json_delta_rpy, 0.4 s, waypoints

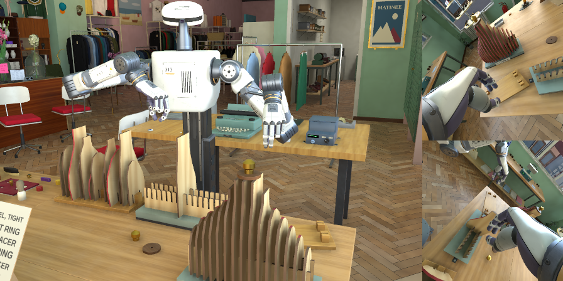R 479 47 374, -1 0 -100, 6 100 0, 10, tips 15 34 124, 23 60 126, 6 60 125, -10 40 67, -22 39 60. L 440 440 293, 0 0 -100, -98 -17 0, 23, tips 15 -28 124, 23 -66 126, 6 -66 125, -10 -40 66, -21 -39 59. Base. Camera 1703 600 637, -93 -27 -26, -28 96 -1

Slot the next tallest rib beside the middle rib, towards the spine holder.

{"right": {"position": {"x": -41.5, "y": -150.9, "z": -16.9}, "rotation": {"roll": 0.1, "pitch": -0.3, "yaw": 0.9}, "thumb": {"thumb_x": 0.1, "thumb_y": 0.2, "thumb_z": 0.1}, "index": {"index_x": -0.1, "index_y": -0.1, "index_z": 0.0}, "middle": {"middle_x": -0.1, "middle_y": -0.3, "middle_z": -0.1}, "ring": {"ring_x": 0.0, "ring_y": 0.0, "ring_z": 0.1}, "little": {"little_x": 0.4, "little_y": 0.2, "little_z": -0.7}}, "left": {"position": {"x": -0.3, "y": 0.1, "z": -0.1}, "rotation": {"roll": 0.1, "pitch": 0.0, "yaw": 0.0}, "thumb": {"thumb_x": 0.1, "thumb_y": 1.0, "thumb_z": 0.1}, "index": {"index_x": -0.7, "index_y": -0.1, "index_z": 0.0}, "middle": {"middle_x": 0.0, "middle_y": -0.1, "middle_z": 0.0}, "ring": {"ring_x": -0.5, "ring_y": 0.4, "ring_z": 0.9}, "little": {"little_x": 0.3, "little_y": 0.0, "little_z": -0.2}}}
